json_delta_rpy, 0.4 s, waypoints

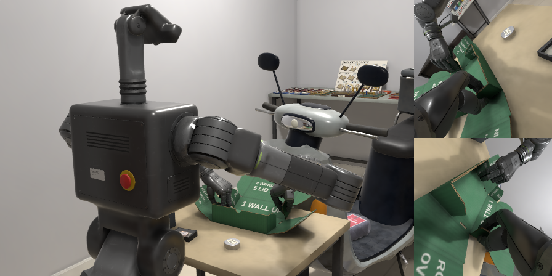R 554 -134 819, 45 0 -89, 0 100 0, 0, tips 15 40 124, 25 52 125, 6 52 125, -10 41 62, -21 39 56. L 458 73 803, 8 0 -100, -1 100 0, 0, tips 14 -40 123, 24 -52 125, 7 -52 126, -10 -43 56, -22 -42 51. Base. Camera -787 -795 1407, 79 58 -22, 58 -81 -4

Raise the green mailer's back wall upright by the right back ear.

{"right": {"position": {"x": -4.6, "y": -0.7, "z": -2.4}, "rotation": {"roll": -0.2, "pitch": -2.8, "yaw": 0.0}, "thumb": {"thumb_x": 5.7, "thumb_y": 36.5, "thumb_z": -21.2}, "index": {"index_x": -6.3, "index_y": -18.5, "index_z": -9.6}, "middle": {"middle_x": -1.4, "middle_y": -18.2, "middle_z": -11.2}, "ring": {"ring_x": 0.0, "ring_y": 0.0, "ring_z": -2.7}, "little": {"little_x": 0.0, "little_y": 0.5, "little_z": -2.7}}, "left": {"position": {"x": -0.3, "y": 0.8, "z": -5.3}, "rotation": {"roll": 0.4, "pitch": -0.2, "yaw": 0.0}, "thumb": {"thumb_x": 8.6, "thumb_y": -33.2, "thumb_z": -18.1}, "index": {"index_x": -4.7, "index_y": 17.5, "index_z": -8.6}, "middle": {"middle_x": -3.0, "middle_y": 22.0, "middle_z": -16.0}, "ring": {"ring_x": -0.1, "ring_y": -0.3, "ring_z": -0.2}, "little": {"little_x": 0.4, "little_y": 0.0, "little_z": 0.0}}}
